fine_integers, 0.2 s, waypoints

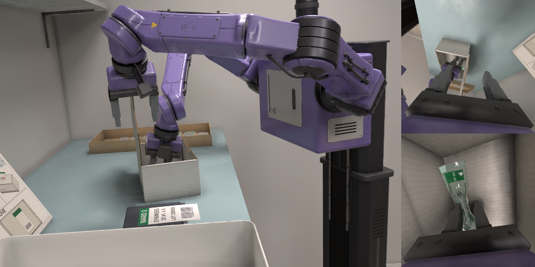R 501 -63 27, 21 -22 -95, -97 9 -24, 28. L 571 146 241, -7 -50 -86, 100 -9 -3, 70. Base. Camera 691 1032 391, -28 -93 -22, -95 30 -7
50088,-6327,2693,-20515,23112,-4908,2801,57130,14561,24067,20224,18665,-5756,7008,0,0,0

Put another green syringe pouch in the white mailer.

49676,-5921,4578,-20517,23110,-4909,2801,57118,14544,24078,20206,18695,-5742,7008,2,0,-1
